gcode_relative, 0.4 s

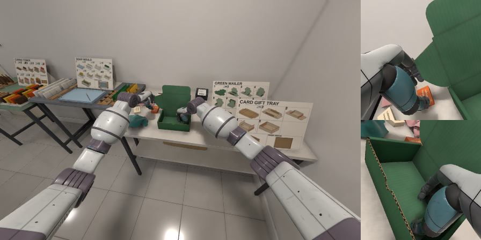R 878 38 803, 0 1 -100, 82 57 0, 53, tips 22 22 153, 29 96 155, 6 95 155. L 945 268 911, 36 -20 -91, -92 6 -38, 37, tips 21 -30 153, 29 -87 155, 5 -87 155. Base. Head 4 42. Camera 204 6 1433, 74 5 -67, 7 -100 0

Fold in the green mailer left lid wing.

T1 G91 G1 X-0.2 Y-0.3 Z1.5 A0.0 B0.0 C0.0 S55.7
T1 M100 (thumb) -0.3 -1.3 0.1
T1 M100 (index) 0.6 -1.3 -0.2
T2 G91 G1 X-10.1 Y-1.0 Z-0.1 A0.0 B0.0 C0.0 S37.0
T2 M100 (index) 1.1 0.5 0.2
